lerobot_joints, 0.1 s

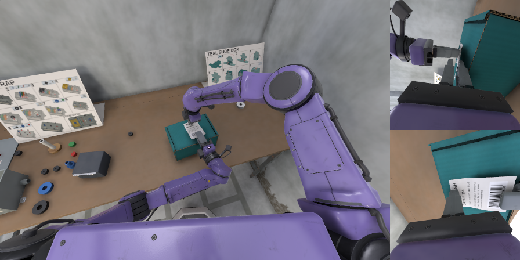R joints 110 -1 39 75 -45 -49 -41, 578 -4 933, 20 8 -98, -91 -36 -21, 0. L joints 22 -4 106 78 151 -114 -141, 490 -40 939, 93 37 -5, -5 -2 -100, 13. Torso joints 834. Base. Head -3 56. Camera 119 -3 1538, 56 -3 -83, -5 -100 0
{"right_j1.pos": 110.1, "right_j2.pos": -1.1, "right_j3.pos": 39.4, "right_j4.pos": 74.9, "right_j5.pos": -45.0, "right_j6.pos": -48.8, "right_j7.pos": -41.0, "right_grip.pos": 0, "left_j1.pos": 21.9, "left_j2.pos": -3.9, "left_j3.pos": 106.5, "left_j4.pos": 78.2, "left_j5.pos": 150.7, "left_j6.pos": -114.3, "left_j7.pos": -140.5, "left_grip.pos": 14, "t1.pos": 833.9, "forward.pos": 0.0, "left.pos": 0.0, "turn_left.pos": 0.0, "pan.pos": -2.8, "tilt.pos": 56.2}

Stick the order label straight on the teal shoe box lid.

{"right_j1.pos": 109.6, "right_j2.pos": -1.1, "right_j3.pos": 39.3, "right_j4.pos": 74.5, "right_j5.pos": -45.0, "right_j6.pos": -48.7, "right_j7.pos": -41.3, "right_grip.pos": 0, "left_j1.pos": 22.0, "left_j2.pos": -3.8, "left_j3.pos": 106.5, "left_j4.pos": 78.7, "left_j5.pos": 150.9, "left_j6.pos": -114.5, "left_j7.pos": -140.9, "left_grip.pos": 14, "t1.pos": 833.4, "forward.pos": 0.0, "left.pos": 0.0, "turn_left.pos": 0.0, "pan.pos": -2.8, "tilt.pos": 56.2}
